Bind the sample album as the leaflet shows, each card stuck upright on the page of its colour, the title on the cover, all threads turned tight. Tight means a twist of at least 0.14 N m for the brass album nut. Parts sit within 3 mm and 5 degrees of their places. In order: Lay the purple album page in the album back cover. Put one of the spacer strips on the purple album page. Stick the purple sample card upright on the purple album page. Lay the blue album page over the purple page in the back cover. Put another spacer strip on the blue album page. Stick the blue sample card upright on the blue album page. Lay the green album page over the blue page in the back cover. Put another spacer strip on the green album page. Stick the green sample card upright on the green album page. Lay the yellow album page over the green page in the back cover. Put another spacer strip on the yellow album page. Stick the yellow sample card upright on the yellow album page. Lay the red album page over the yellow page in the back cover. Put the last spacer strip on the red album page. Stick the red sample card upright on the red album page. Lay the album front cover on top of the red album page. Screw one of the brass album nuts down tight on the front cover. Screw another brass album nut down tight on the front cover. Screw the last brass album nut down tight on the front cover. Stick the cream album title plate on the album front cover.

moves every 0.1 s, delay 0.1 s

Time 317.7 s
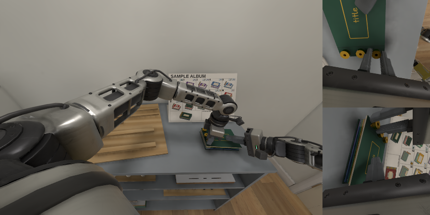C537 R575608331442550564466414537000e600537238 L553612328499600500468500405021e484538329

hold
hold
hold
L500502500500511500506
L500502500500525500500
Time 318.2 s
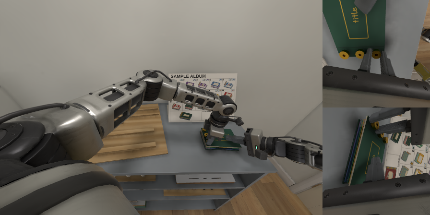C537 R575608331442550564466414537000e600537239 L553612328499600500462500407021e484538330

L500502500499540500500
L500502500499551500500e500500500
L500502500500556500500
L500502500500557500500
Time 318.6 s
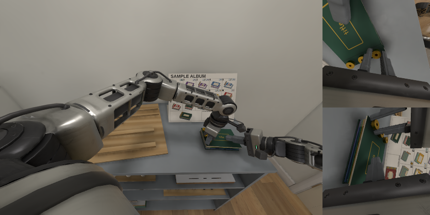C537 R575608331442550564466414537000e600537239 L554613328500600500418500442021e484538330

L500502500500558501500e502499499
L500502499500558501500
L500502499499558500500
L499502499499557500500
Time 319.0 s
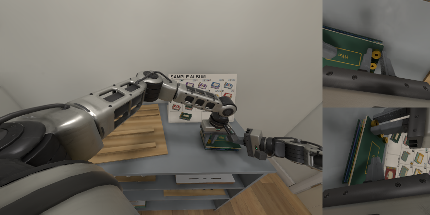C537 R575609331442550564466414537000e599538239 L554614328500600501402500521021e484539330

L499502500500557501500e500499500
L499502500500558501500
L499502500500558501500
L499502500500557501500e499500500
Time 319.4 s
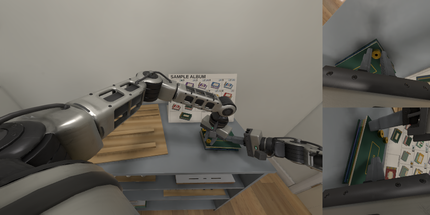C537 R575609331442550564466414537000e599538239 L554613328501600501450500587021e484539330

L499502500500557501500
L499502500500558501500
L499502500500558501500e499500500
L499502500500557500500
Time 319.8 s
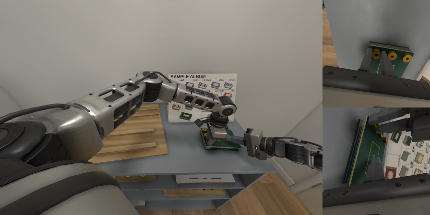C537 R575609331442550564466414537000e600537239 L554613328501600500541499591021e484539330

L499502500500557501500
L499502501500557501500e502499499
L499502501500557500500
L499502501500557500500
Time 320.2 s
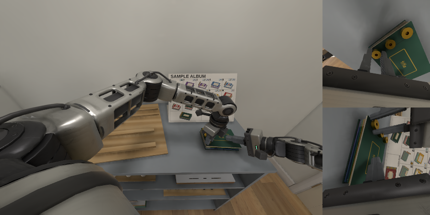C537 R575609331442550564466414537000e599538239 L554614328501600500595499532021e484540330

L499502501500557501500
L500502501500557501500e502499499
L500502501500557500500
L500502501500557500500
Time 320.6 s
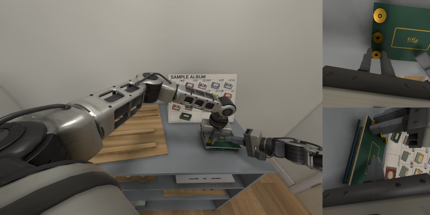C537 R575609331442550564466414537000e599538239 L554614328500600500587500451021e484540330

L500502501500557500500
L500502500500556500500e502499500
L500502500500546500500
L500502500500531500510
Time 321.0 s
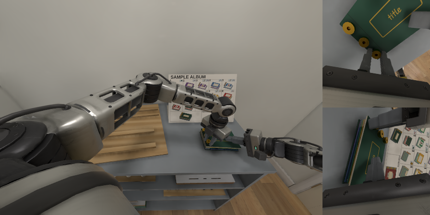C537 R575609331442550564466414537000e600538239 L553613328500600500529500404021e484539330

L500502500499506500505
L501501500500483500500
L500499500500462500500
L500499500500449500500e501498500
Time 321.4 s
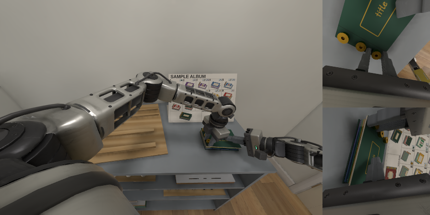C537 R575609331442550564466414537000e599537239 L553614328500600500545500411026e484540330

L500500500500444500500
L501500500500443500500
L500500500500443500500e501499500
L499500501501443500500
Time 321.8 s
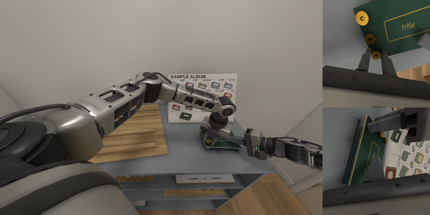C537 R575609331442550564466414537000e599538239 L553614328500600499596500472026e484540329

L500500500501443500500
L500500499500443500500e501499500
L500500500500443500500
L500499500500443500500
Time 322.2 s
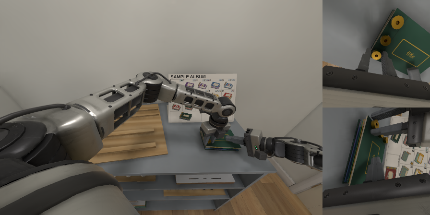C537 R575609331442550564466414537000e599537239 L553614328500600500585500552026e484539330

L500499500500443500500e500499500
L500500500500443500500
L500500500500443500500
L500500500500443500500e500499500
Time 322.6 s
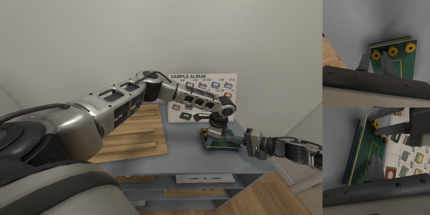C537 R575609331442550564466414537000e599537239 L553613328500600500519500598026e484539330

L500500500501443500500
L500500500501443500500
L500500500500443500500e499499500
L500500500500443499500
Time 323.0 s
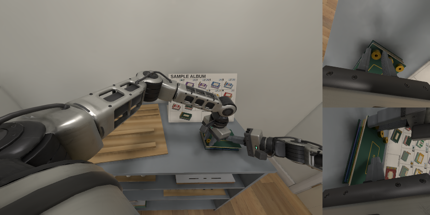C537 R575609331442550564466414537000e599537239 L553613328500600501449499586026e484539330

L500500500500443499500
L500500500500443500500e502499499
L500500500500443500500
L500500500500443500500
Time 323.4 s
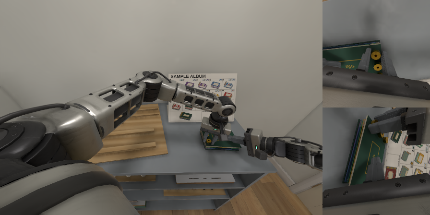C537 R575609331442550564466414537000e599538239 L553614328500600500402500520026e484539329

L500501500500443500500e501500500
L500499501501442500500
L500499500501443500500
L500499500500445500500
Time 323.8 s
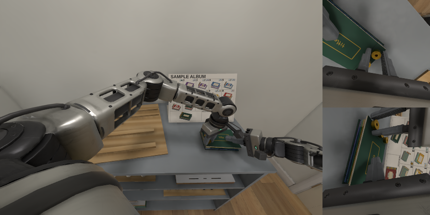C537 R575609331442550564466414537000e599537239 L553613328499600501426500433026e484539329

L500500500500454500500e499499500
L500500500500467500500
L500500499500482500500
hold
